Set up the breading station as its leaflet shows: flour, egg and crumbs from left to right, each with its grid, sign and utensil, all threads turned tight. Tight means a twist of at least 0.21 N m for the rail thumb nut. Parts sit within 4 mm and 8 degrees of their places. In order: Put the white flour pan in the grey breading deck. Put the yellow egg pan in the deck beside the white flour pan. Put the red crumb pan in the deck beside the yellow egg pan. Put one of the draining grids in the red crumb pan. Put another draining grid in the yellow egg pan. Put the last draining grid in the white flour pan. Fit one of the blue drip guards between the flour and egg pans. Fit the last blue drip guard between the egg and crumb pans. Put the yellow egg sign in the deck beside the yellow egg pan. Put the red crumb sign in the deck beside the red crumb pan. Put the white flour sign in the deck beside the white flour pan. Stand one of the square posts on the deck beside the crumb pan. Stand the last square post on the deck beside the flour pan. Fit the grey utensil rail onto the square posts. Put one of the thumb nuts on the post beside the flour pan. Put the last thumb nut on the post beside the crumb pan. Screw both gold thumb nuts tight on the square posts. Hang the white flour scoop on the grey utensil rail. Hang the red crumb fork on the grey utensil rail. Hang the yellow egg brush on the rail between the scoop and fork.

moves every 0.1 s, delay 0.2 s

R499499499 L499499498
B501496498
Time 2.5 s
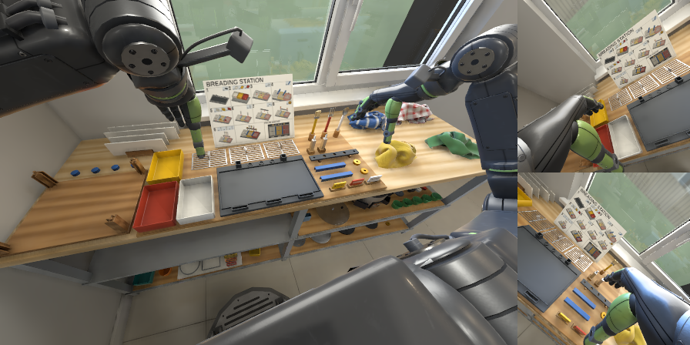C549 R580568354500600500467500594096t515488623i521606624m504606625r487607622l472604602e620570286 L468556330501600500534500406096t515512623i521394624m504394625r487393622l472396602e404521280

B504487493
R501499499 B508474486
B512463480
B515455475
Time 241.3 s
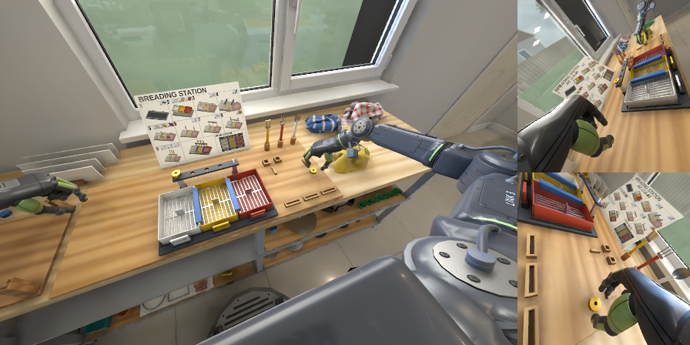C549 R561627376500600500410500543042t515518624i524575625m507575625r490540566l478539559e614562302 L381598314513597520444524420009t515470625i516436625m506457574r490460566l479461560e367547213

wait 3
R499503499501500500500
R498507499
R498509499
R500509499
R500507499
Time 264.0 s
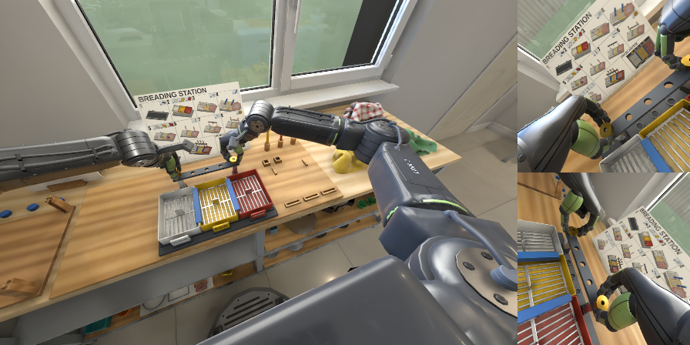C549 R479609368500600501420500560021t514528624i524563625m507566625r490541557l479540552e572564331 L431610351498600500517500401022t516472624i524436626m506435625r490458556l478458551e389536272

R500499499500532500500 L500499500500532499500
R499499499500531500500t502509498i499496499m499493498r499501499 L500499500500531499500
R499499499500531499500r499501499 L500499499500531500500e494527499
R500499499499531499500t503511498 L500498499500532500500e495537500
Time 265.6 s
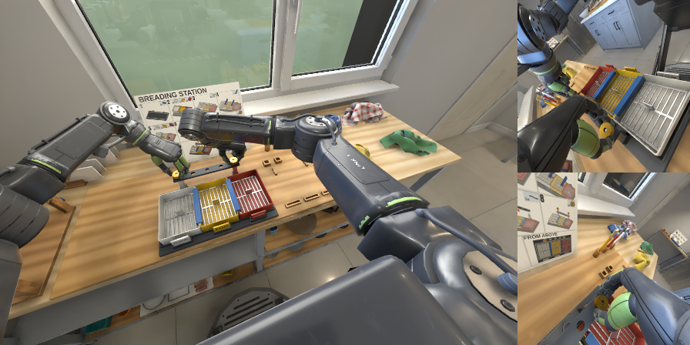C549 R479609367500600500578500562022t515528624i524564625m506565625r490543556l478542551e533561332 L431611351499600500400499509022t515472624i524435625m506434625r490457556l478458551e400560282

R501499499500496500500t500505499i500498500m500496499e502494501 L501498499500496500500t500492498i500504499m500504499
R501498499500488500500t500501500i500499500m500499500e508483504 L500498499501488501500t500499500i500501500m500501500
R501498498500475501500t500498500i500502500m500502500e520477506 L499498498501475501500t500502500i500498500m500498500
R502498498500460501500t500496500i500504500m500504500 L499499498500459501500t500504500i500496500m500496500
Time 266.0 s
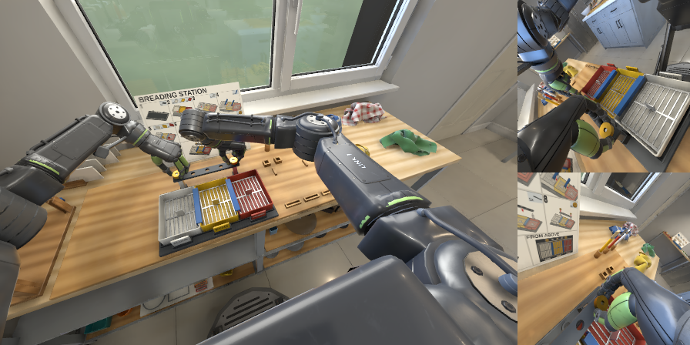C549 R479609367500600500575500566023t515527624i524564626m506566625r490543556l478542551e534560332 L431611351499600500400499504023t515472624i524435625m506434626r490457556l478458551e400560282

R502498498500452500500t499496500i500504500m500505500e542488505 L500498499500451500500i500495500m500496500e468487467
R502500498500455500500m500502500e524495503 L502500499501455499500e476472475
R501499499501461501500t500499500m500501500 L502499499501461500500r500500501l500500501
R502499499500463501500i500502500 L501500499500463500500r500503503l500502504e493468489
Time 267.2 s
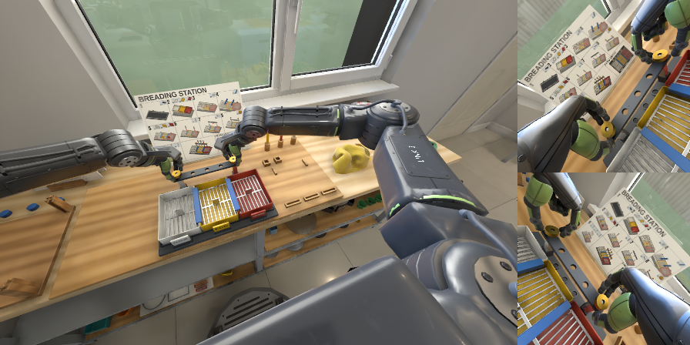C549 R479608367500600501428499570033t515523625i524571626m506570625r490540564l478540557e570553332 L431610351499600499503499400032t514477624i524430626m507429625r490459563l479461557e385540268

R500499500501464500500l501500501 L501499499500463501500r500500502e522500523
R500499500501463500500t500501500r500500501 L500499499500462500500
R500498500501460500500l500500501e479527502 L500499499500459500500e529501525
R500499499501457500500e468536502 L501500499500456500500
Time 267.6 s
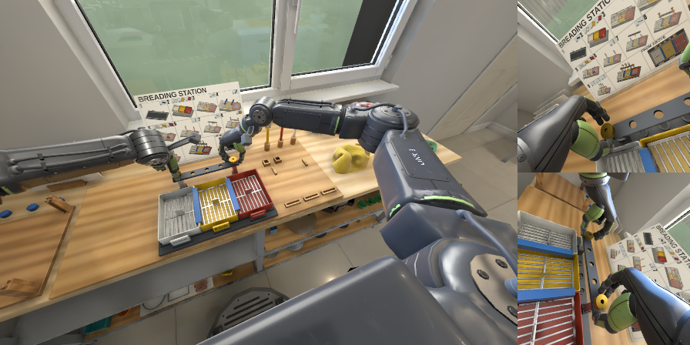C549 R479608368500600500402500521033t515523625i524571626m506570625r490540565l479539559e571555332 L431610351499600500556501417032t514477624i524430626m507429625r490460565l479461560e392540275

R501501498500453499500 L501499499500453500500
R501500499501448499500 L501499498499448500500
R499498498501457500500 L501499498499458500500e533512520
R499498498500478500500 L501500497499479500500
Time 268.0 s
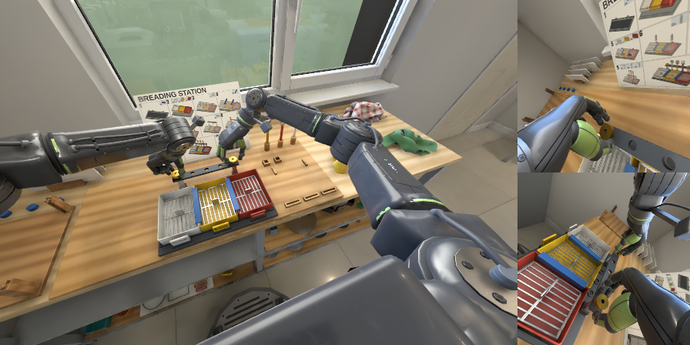C549 R479608367500600500411500455032t515524625i524571626m506570625r490540566l478539559e559566333 L430610352499600501596501471032t514477624i524430626m507429625r490460566l479461560e405541285

hold
R501498498
hold
hold
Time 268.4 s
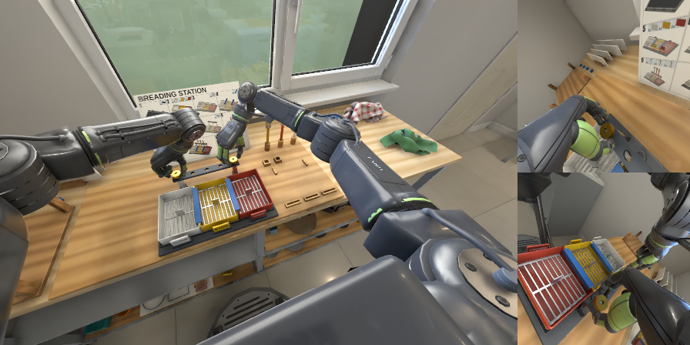C549 R479608367499600500428499431032t515524625i524571626m506570625r490540566l478539559e546564333 L431610351499600500600501500032t514477624i524430626m507429625r490460566l479461560e413544290

hold
R500500499
hold
hold
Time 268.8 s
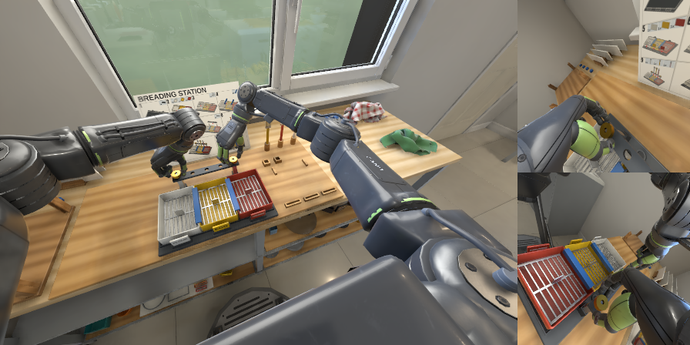C549 R479608367499600500428499431032t515524625i524571626m506570625r490540566l478539559e546564333 L431610351499600500600501500032t514477624i524430626m507429625r490460566l479461560e413544290

hold
Rt500505500i500493500m501495500 Lt501495500i500506500m500504500
hold
Rt500505500i500493500m500495500 Lt500495500i499506500m500504500
Rt499500500i500495500m500499500 Lt500500499i499501500m500504500
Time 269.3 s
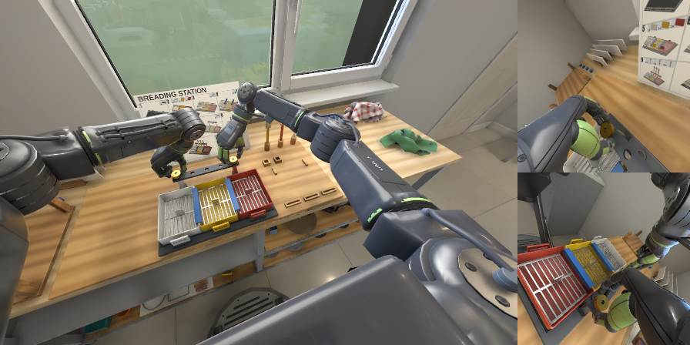C549 R479608367499600500427499431026t515526625i524567626m506568626r490540566l478539559e546564333 L431610351499600500600501500027t515474624i524433626m506432625r490460566l479461560e413544290

Rt500506499i499496499m500497499r500500499 Lm500505500
Rt501512497i499494498m500495498r500500497l501500498 Lt501495499i500504499m500501500
Rt501514496m499494498 Lt501488498i500506498m500502499r500500498l500499498
Rt501511497i499495498m499496498r500500497l501500497 L500499499t501487497i499506498r500500497l501500497
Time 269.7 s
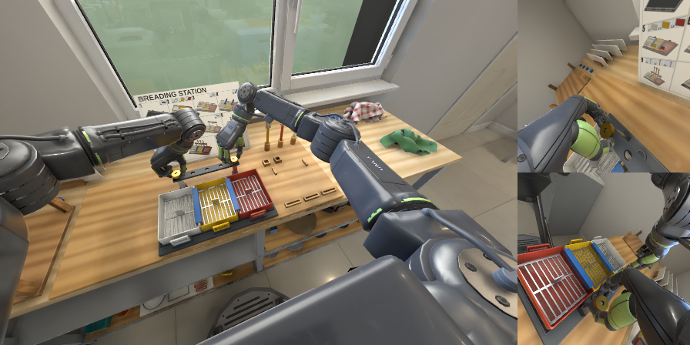C549 R479608367499600500427499431023t515527625i524563626m507566626r490541566l478539559e546564334 L431610351499600500600501500025t515475624i523435626m507435626r490460566l479461560e413544290

R500499498501512500500t500510497m500495498r500500497 L500499499500512500500m500503498l501499497
R500499498500533500500r500500497l500500498 L499499499500533500500t501490498m499504498r500500497l501499497e477489486
R500498498500547500500t501510497i499494498r500500497l500500498 L498498498500547500500r500500497
R500498498500549500500t502512497m500494498r500500497l500501498 L499499498500548500500t501489498i500506499r500500497l500500498
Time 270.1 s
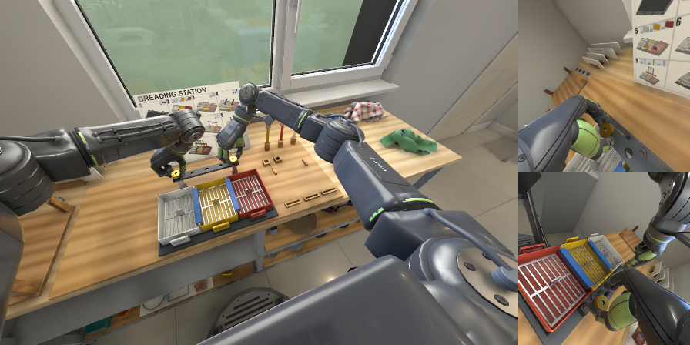C549 R479609367500600501419500442021t514528624i524563625m506566625r490540562l479540556e549565333 L431610351499600500599501486022t515472624i523436625m507434625r490460563l479460557e412544289

R499498498499547501500t503514496i499493498m499493497l500501498 L498499499500547500500t500487497i499507498m500505498r500500497l500500498e468493475
R499498498499544502500r500501498l500501498 L498499499500544500500t500486496i499509498l500500498
R499498498500541501500r500501498l500501498e517498496 L498499499500542500500t500485496r500499497l500499498
R500498498500541500500m500493498 L498499499500542499500i499508498l500499498
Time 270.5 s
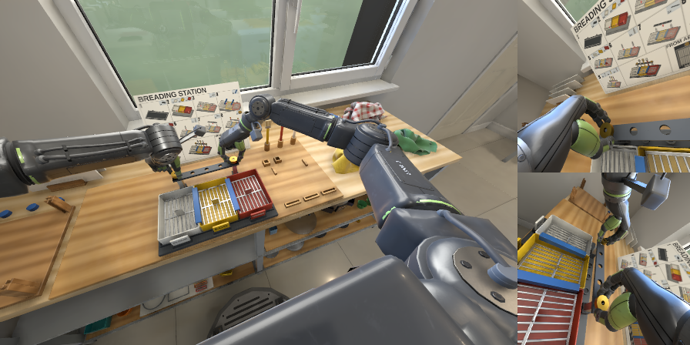C549 R479609367500600500400500510021t514529624i524563625m506566625r490540559l478541553e567566331 L431610351498600499565501424022t516472624i524436625m506435625r490460559l479460554e398539280

R499498498499542500500 L498499499500542499500e479501477
R499498499499542500500r499501499 L499499498500541500500r499499499l500499499e486498483
R499498499500538500500 L499499498500538500500e491497488
R500498499500534500500 L499499499500534499500
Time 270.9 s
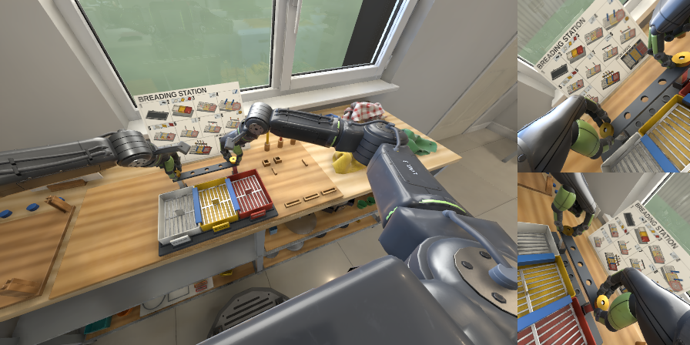C549 R479609367500600500425500566021t515529624i524563625m506566625r490541557l478541552e572565330 L431610351498600499509500400022t515472624i524436626m506435625r491459557l479459551e387539270

R500498499500532500500 L499499499500532499500
R500498499500532500500 L499499499500532499500
R500498499500531500500 L499499499500532500500e497529501
R500498499500531500500 L499498499500532500500e500537505
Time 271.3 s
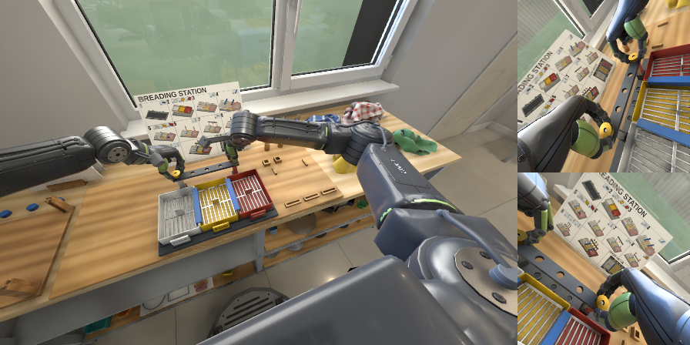C549 R479609367499600501467499594021t515529624i524563625m506566625r490542556l478541551e565566332 L431610351498600500459499409022t515472624i524436626m506435625r490458556l478458551e384540266

R500498499499534499500 L500498499500534499500e506540509
R500498500499541499500 L500498499500541499500e516540519
R499499500500546500500e454496499 L499498499499547499500
R500500499500550500500e455484498 L500499498499551500500
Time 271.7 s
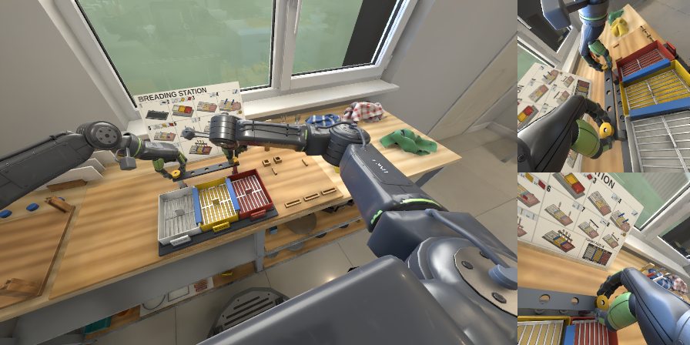C549 R479608368499600500518500598021t515529624i524563625m506566625r490542556l478541551e553567333 L431610351498600500420499440022t515472624i524436626m506434625r490458556l478458551e384554267

R501499499499547500500e459477497 L502499498500548500500
R501498499500529500500 L502498498500530500500
R501498499500510499500e490494498 L501498499500510500500
R501498498 L501498498
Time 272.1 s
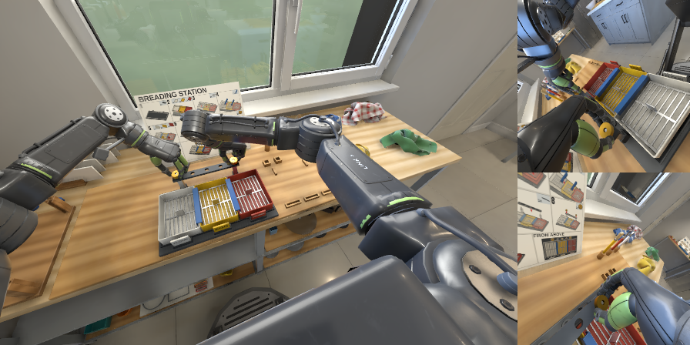C549 R479609367499600500576500565021t515529624i524563625m506566625r490542556l478541551e536562332 L431611350499600500400499505022t515472624i524436626m506434625r490458556l478458551e397560280

R501498498500500500500 L501498498
hold
hold
hold
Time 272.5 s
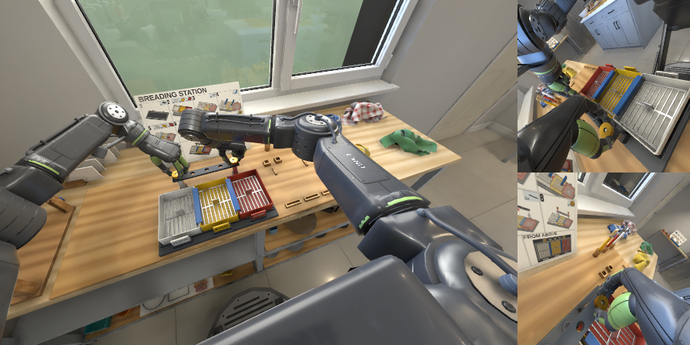C549 R479609367500600501578500562021t515529624i524563625m506566625r490542556l478541551e533560332 L431611350499600500400499509022t515472624i524436626m506434625r490458556l478458551e400560282

R501497499 L501498499
hold
hold
R501498498500499500500t502513497r500501499 L501498498500499500500t501487496r500499499
R501498498500491500500t501506499i499497499m500497499r500501500e507491502 L501498498500491500500t500494499i499504499m500503499r500499500
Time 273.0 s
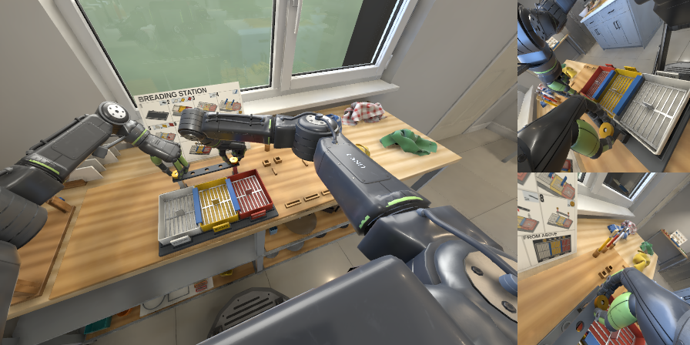C549 R479609367500600500578500563021t515529624i524563625m506566625r490542556l478541551e533560332 L431611350499600500400499508022t515472624i524436626m506434625r490458556l478458551e400560282

R501497498500481500500t500499500i500501500m500501500r500499500e515479505 L501498499500481501500t500501500i500499500m500499500r500501500e485506486
R501497499500466501500t500498500i500503500m500503500r500499500 L500498499500465501500t500502500i500497500m500498500r500501500
R502499498500453500500t499496500i500504500m500505500e541485505 L500499499500453501500t500504500i500495500m500496500e467498466
R502498498500453500500 L501498499501453500500m500496500e471479470
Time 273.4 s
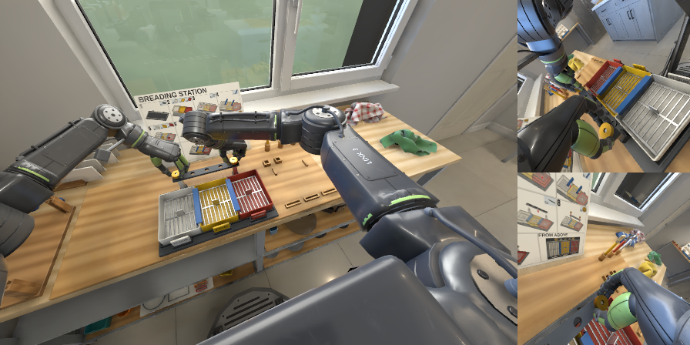C549 R479608367500600501563500577024t516527624i524565626m506567625r490542556l478541551e537556333 L431611351498600500401498488024t514473624i524435626m506433625r490458556l478458551e396560279

R502499498500459500500m500501500 L502499499501459499500m500498500e480467479
R501500499500463501500 L501499499501463500500t501501500i500498500m500501500r500501502l501502502
R501499500500464501500 L501500500500464500500m500501500r500501506l501502503
R501498500500466501500 L501499500500465500500l500501502
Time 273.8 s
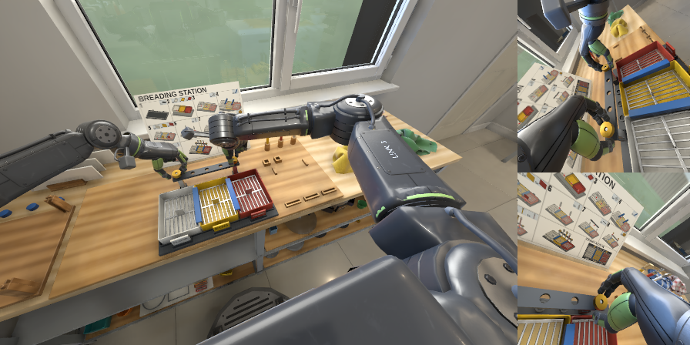C549 R479608367500600500503500600031t515524624i524569626m506571625r490541556l478541551e553550335 L430610351498600500429499430032t514476624i524431626m506429625r490458556l478458551e384553268

R502499499500468501500 L501499500501467500500l500501505e503477501
R502499499501468501500 L501499499501467500500r500500502
R501499499501465501500 L501499499500464500500r500500502
R501499499500463501500 L500499499501461500500r500500502l500500502
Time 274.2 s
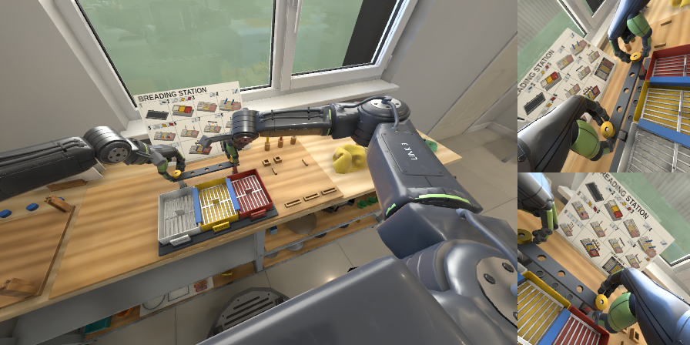C549 R479608367500600500453500588031t515524624i524569626m506570625r490541556l478541551e566551333 L431610351498600500472500404032t515477624i524429626m506430625r490459562l478461556e383543265

R501499500500462500500i500502500r500500501l500500501 L500498500501461500500r500500502
R501499501501464500500 L500498500501462500500r500500502e518496520
R501499501501464501500r500499502l500500501 L501499500500462500500l501500501
R501498500501463500500l500500502 L501499499500463500500r500500501
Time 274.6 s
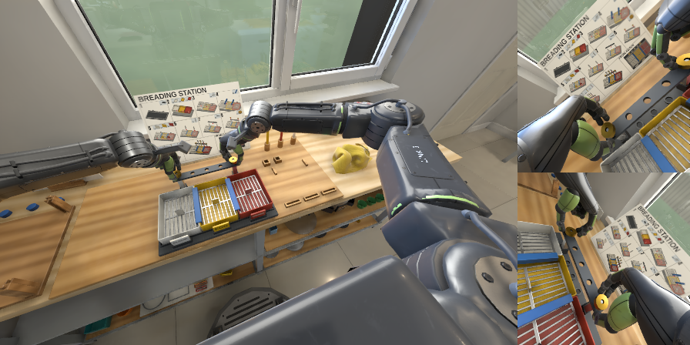C549 R479608367500600500414500550031t515524624i524570626m506570625r490541557l478541552e572552332 L431610351499600500527500404032t515477624i524429626m506430625r490460565l478461559e387541270

R500499499501461500500r500500502e482524503 L501499499500461500500
R499499499501457500500r500500503e472534502 L500499499500457501500
R500500499500453499500r500500504l500500502e458530502 L501500499499453500500
R501500499500448499500l501498503 L501500499500447500500
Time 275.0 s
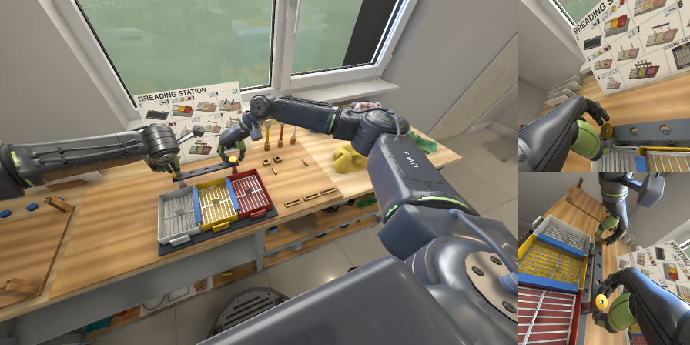C549 R479608367500600501400500495032t515524624i524571626m506570625r490541559l478541554e569558332 L431610351499600501576501435032t515477624i524429626m506430625r490460566l479461560e396540279

R500500498501452500500r500501503l501498503 L501499498500452500500
R499498498501473500500r500500502l501499503 L501499497499474500500
Rr500500502l501499502 L501499497499492500500
R501498498501499499500l500500502
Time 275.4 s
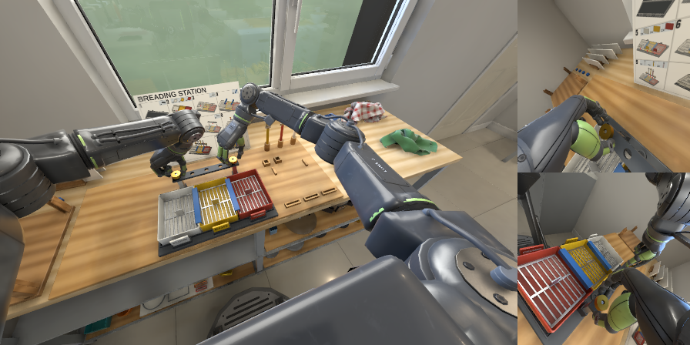C549 R479608367498600500426499433032t515524624i524571626m506570625r490541564l478540557e549565333 L431610351499600501600502497032t515477624i524429626m506430625r490460566l479461560e411545289

R501498498r500500501l500500501
Rt500505500i500494500m500495500 Lt500495500i500506500m500504501
hold
Rt500505500i500494500m500495500 Lt500495500i500507500m500505500
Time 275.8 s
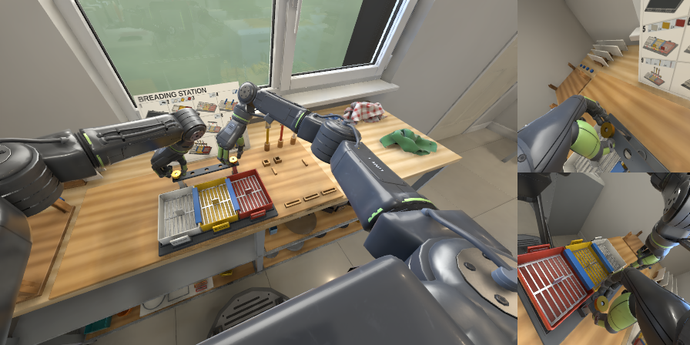C549 R479608367499600500428499431032t515524624i524570626m506570625r490541565l478539559e547565334 L431610351498600500600502500032t515477624i524430626m506430625r490460566l479461560e413546290

Rt500499500i500494500m500499500 Lt500500499i500507500m500506500
Rt500499500i500494500 Lt500496499i499503499m500502499
Lt501490498i499503498m500503498r500500498l500500498
Rt500507499i499498499m500497499 Lt501484497i499504498m500504498r500500497
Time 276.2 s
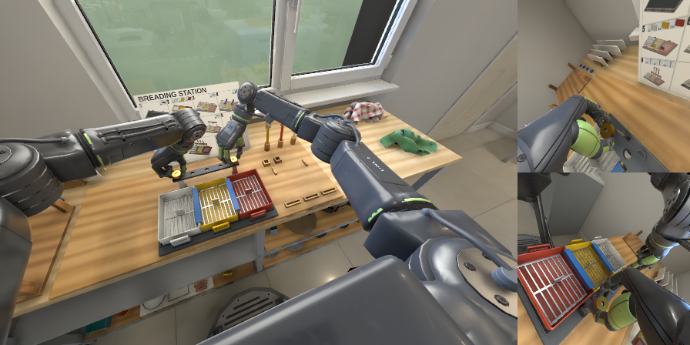C549 R480608367499600500427500431024t515526625i524563626m506566626r490541565l478539559e547564333 L431610351498600500600502500024t515475624i524437626m506436626r490460566l479461560e413546290

Rt501510498i499498499m500496499r500500497l501500498 Lt501485496i499506498m500505498r500500497l501500497
R500499499500508500500t501510498 L499499499500508500500t501486496i499508498m500507497r500500497e495496497
R500500499500529500500t501510497i499496498m500495498r500500497l501500497 L499499498500529500500r500500497l501500497
R500499499500545500500t501510497i499495498m500494498r500500497 L499499498500545500500r500500497e468488480
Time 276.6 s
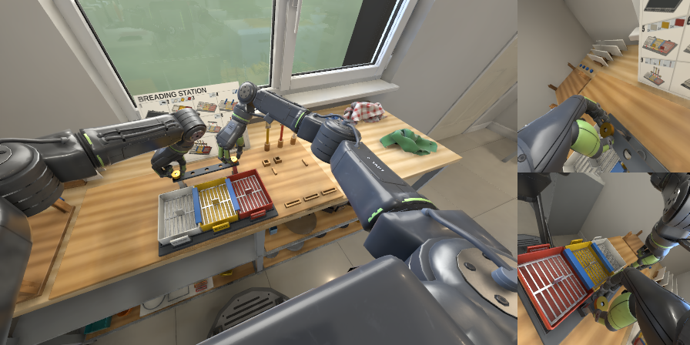C549 R479608367499600500427500432022t515527625i524562626m506566626r490541564l479539558e547565333 L431610351498600500600502498021t515472624i524436625m506435625r490460563l479461557e413546290

R500499498499549500500t501511497i499494498m499493497l500500498 L499499498500548500500t501485496r500500497l500500498
R500499498499547501500t502513497i499493498r500500497l500500498e537497495 L498499498500547500500m500507498r500499497l500500498e467493475
R500499498500544501500t502514496m500492497l500501498 L498499499500545499500l500499498
R500499498500542501500m500492497r500501497l500501498 L498499499500542499500r500499498
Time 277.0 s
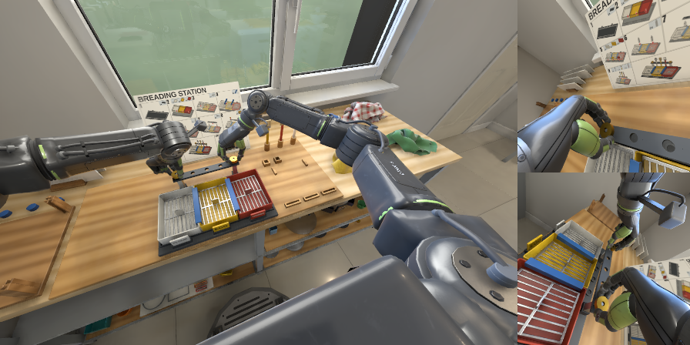C549 R479608367500600500401500489021t514528624i524562625m506566625r490541561l479539555e563567332 L431610351498600500579501439021t516472624i524436626m506435625r490460559l479461554e401542283

R499499498500542501500l500501498e509499498 L498499499500542500500e476499476
R500498498499542500500r500501498l500501498 L499499499500542500500t499485496r499499499l500499499
R500498499499542500500 L499499499500542500500e484496480
R499498499500538500500 L498500499499538499500
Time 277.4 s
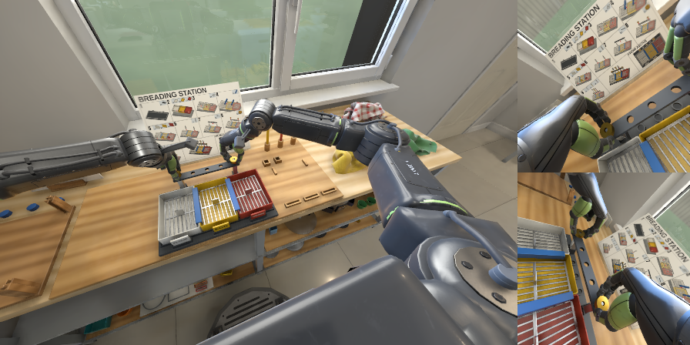C549 R479609367499600500414499551020t514529624i524562625m506566625r490541558l478541552e572565330 L431610351498600500527500404021t516472624i524436626m506435625r490459557l479460552e389540273

R500498499500534500500t502513497r499501499l500501499 L498499499499534499500r500499499l500499499
R500499499500532500500t502511497 L499499499500532499500
R500499499500532499500t501509498i499495498m500494498r500501499 L499499499500532500500
R500499499499532499500 L499499499500532500500
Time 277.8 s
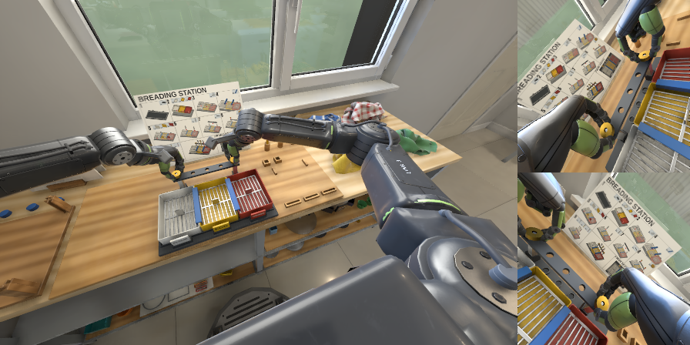C549 R479608367499600501454499589020t515529624i524562625m506566625r490542556l478542551e568565331 L431610351498600499472499404021t516472624i524436626m507435625r490458556l478458551e384540266

R500499499499531500500 L499499499500532499500e499534503
R500499499500532500500i499495499 L499498499500533499500e504541507
R500499500500539499500e462500501 L499498499500539499500e513542514
R500499499499546499500e455494500 L499498498499546499500
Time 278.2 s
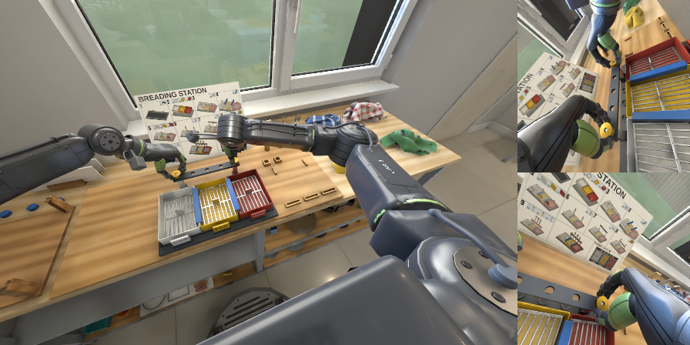C549 R479608367499600500500500600021t515528624i524562625m507566625r490543556l478542551e558567333 L431611351498600500431499428021t516472624i524436626m507435625r490457556l478458551e383549266

R500499499499550500500e453483499 L499499498499551499500
R501499499500549500500t502511497i499494498m499493498e458477497 L501499499500550500500
R502498499500533500500t502513497e472483497 L502498498500533500500
R501498498500512500500t502514496i499493498m499492497 L502498498500513500500e516503511
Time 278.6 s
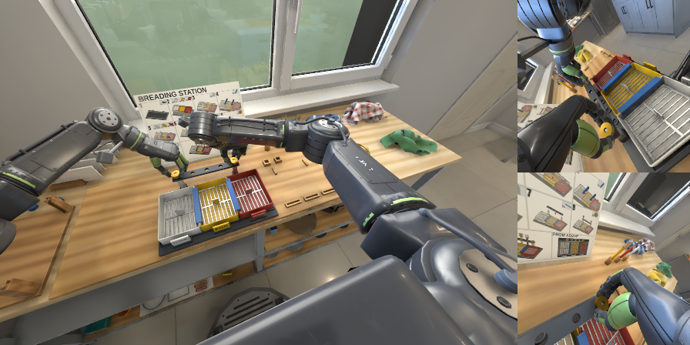C549 R479608367499600500564500577021t515528624i524562625m507566625r490543556l478542551e541564333 L430611351499600500401499488021t516472624i524436626m506435625r490457556l478458551e392560275

R501498498t502512497i499494498m500493497
R501498498500500500500t501510498i499495499m500494498
R501498499500499500500t501509498i499496499m500495498 L500498498500499501500t500489497i499506498m500506498
R500499499500492500500t500504499i500498499m500498499e503489502 L500498499500492501500t500496499i500502499m500502499
